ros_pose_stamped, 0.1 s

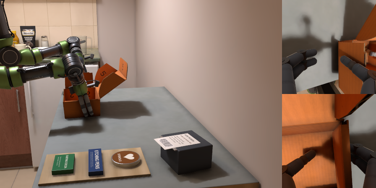R 496 -80 14, 25 -4 -97, 6 -100 5, 58, tips 0 -38 136, 12 37 137, -12 37 137. L 484 220 90, 28 -39 -87, -5 -92 40, 51, tips 0 34 138, 12 -34 138, -12 -34 139. Base. Camera 523 -1341 444, 15 95 -27, 99 -16 0
right_pose: {position: {x: 0.4958, y: -0.0801, z: 0.0135}, orientation: {x: 0.991, y: 0.034, z: 0.127, w: 0.023}}
right_gripper: {position: 0.0579}
right_thumb: {thumb_x: 0.0000, thumb_y: -0.0380, thumb_z: 0.1362}
right_index: {index_x: 0.0115, index_y: 0.0370, index_z: 0.1372}
right_middle: {middle_x: -0.0115, middle_y: 0.0371, middle_z: 0.1370}
left_pose: {position: {x: 0.4845, y: 0.2204, z: 0.0898}, orientation: {x: 0.968, y: 0.005, z: 0.146, w: 0.204}}
left_gripper: {position: 0.0511}
left_thumb: {thumb_x: 0.0000, thumb_y: 0.0339, thumb_z: 0.1375}
left_index: {index_x: 0.0115, index_y: -0.0343, index_z: 0.1384}
left_middle: {middle_x: -0.0115, middle_y: -0.0343, middle_z: 0.1387}
base: {forward: 0.0000, left: 0.0000, turn_left: 0.000}

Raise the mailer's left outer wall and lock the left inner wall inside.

right_pose: {position: {x: 0.4955, y: -0.0807, z: 0.0027}, orientation: {x: 0.991, y: 0.033, z: 0.124, w: 0.039}}
right_gripper: {position: 0.0682}
right_thumb: {thumb_x: 0.0000, thumb_y: -0.0476, thumb_z: 0.1389}
right_index: {index_x: 0.0115, index_y: 0.0369, index_z: 0.1373}
right_middle: {middle_x: -0.0115, middle_y: 0.0369, middle_z: 0.1371}
left_pose: {position: {x: 0.4896, y: 0.1635, z: 0.0945}, orientation: {x: 0.966, y: 0.003, z: 0.146, w: 0.216}}
left_gripper: {position: 0.0400}
left_thumb: {thumb_x: 0.0000, thumb_y: 0.0269, thumb_z: 0.1345}
left_index: {index_x: 0.0115, index_y: -0.0283, index_z: 0.1364}
left_middle: {middle_x: -0.0115, middle_y: -0.0293, middle_z: 0.1367}
